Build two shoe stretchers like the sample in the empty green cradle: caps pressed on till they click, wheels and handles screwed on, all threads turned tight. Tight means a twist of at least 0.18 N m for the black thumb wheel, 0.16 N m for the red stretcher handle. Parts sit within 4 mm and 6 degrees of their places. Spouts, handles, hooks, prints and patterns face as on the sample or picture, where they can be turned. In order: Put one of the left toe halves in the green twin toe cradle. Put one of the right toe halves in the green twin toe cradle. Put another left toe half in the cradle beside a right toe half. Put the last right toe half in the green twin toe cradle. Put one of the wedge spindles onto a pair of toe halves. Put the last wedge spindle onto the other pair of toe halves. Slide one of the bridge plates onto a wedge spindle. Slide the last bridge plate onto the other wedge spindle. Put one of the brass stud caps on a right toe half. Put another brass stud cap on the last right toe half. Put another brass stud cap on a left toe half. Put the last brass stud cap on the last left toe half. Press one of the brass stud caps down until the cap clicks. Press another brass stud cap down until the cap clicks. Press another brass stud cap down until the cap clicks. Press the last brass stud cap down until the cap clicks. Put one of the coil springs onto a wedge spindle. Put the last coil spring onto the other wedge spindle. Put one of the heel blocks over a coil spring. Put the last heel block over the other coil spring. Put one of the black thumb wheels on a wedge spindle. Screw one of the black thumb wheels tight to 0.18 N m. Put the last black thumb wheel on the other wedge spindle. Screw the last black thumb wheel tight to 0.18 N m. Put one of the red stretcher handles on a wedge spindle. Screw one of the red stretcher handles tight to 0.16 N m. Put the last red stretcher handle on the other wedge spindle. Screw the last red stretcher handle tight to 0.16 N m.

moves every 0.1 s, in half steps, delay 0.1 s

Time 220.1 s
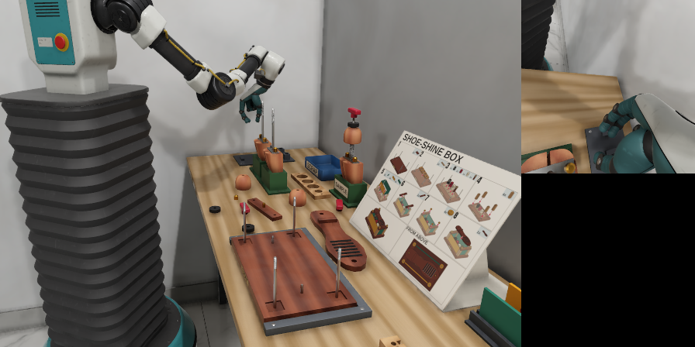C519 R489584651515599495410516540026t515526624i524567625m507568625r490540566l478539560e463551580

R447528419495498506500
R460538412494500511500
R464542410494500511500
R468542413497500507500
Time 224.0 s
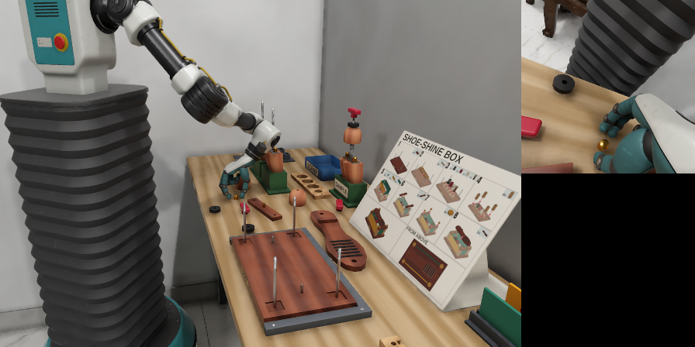C519 R480631576500599486400500501026t515526624i524567625m507568625r490540566l478539560e464545531

Rt500506500i500495500m500495500
Rt500505500i500495500m500495500
Rt500505500i500495500m500495500
Rt500505500i500495500m500494500
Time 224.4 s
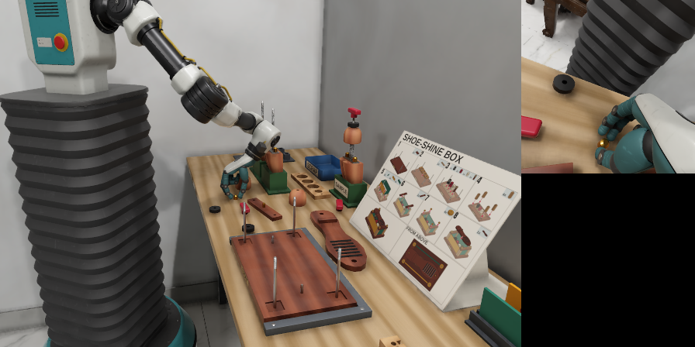C519 R480631576500599486400500501012t515534625i524560625m507561626r490540566l478539560e464545531

Rt500501500i500495500m500499500
Ri500494500
Rt500500499
Rt501507498i499499499m499495498r500500499l500500499
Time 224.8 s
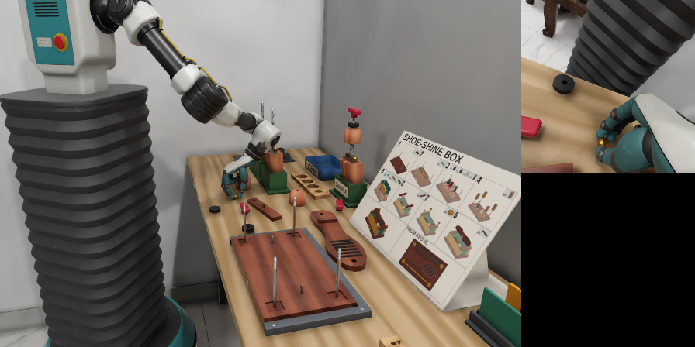C519 R480631576500599486400500501008t515534625i525555626m507559626r490540566l478539560e464545531

Rt501512497i498498498m499494498r500500497l501500497
Rt501511497
Ri499496498r500500497l501501497
R499488502t500508498m500494498r500500497l501500497
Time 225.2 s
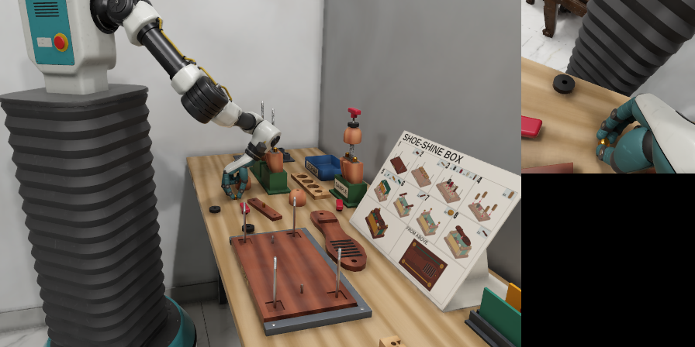C519 R480631576500599486400500501005t515536624i523555625m506558626r490540564l479539557e464545531

R499478502r500500497l500500498
R499464502r500500497l500500498
R499454502
R499458502t500509497i499497499r500501497l500501498
